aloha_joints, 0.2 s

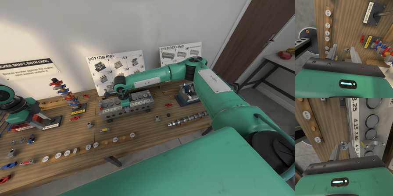R joints 84 22 -99 101 -97 80 -8, 532 -20 935, 0 1 -100, 100 -2 0, 30. L joints 82 70 -82 111 87 -91 -51, 522 393 1027, 0 0 -100, 100 -3 0, 45. Torso joints 690. Base. Camera 129 -24 1477, 62 -22 -76, -33 -94 0
[1.430, 1.223, -1.432, 1.941, 1.523, -1.589, -0.889, 0.41, 1.472, 0.377, -1.722, 1.762, -1.699, 1.396, -0.144, 0.27, 0.690, 0.000, 0.000, 0.000]

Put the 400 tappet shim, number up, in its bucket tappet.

[1.430, 1.223, -1.432, 1.941, 1.523, -1.589, -0.889, 0.41, 1.490, 0.453, -1.710, 1.728, -1.673, 1.403, -0.257, 0.20, 0.690, 0.000, 0.000, 0.000]
